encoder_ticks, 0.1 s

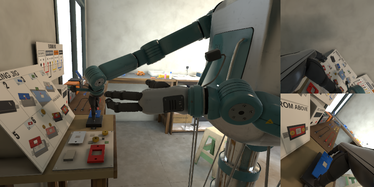R joints 63 13 -82 45 34 -90 122, 557 -269 47, 0 -3 -100, 13 -99 3, 61, tips 15 -4 125, 15 98 126, 6 45 62. L joints -28 0 -11 136 15 -26 79, 382 103 257, 60 -80 -1, -78 -59 21, 96, tips 15 12 123, 21 -106 124, 4 -106 125. Torso joints 437. Camera 375 491 347, -4 -97 -25, -100 3 6
2762,2198,1114,2559,2438,1027,3436,61,15,-4,125,15,98,126,6,45,62,1734,2049,1925,3599,2220,1756,2951,96,15,12,123,21,-106,124,4,-106,125,437

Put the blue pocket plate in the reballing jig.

2761,2195,1114,2555,2437,1029,3438,46,15,5,127,15,89,128,6,45,62,1734,2049,1925,3599,2220,1756,2951,96,15,12,123,21,-106,124,4,-106,125,437
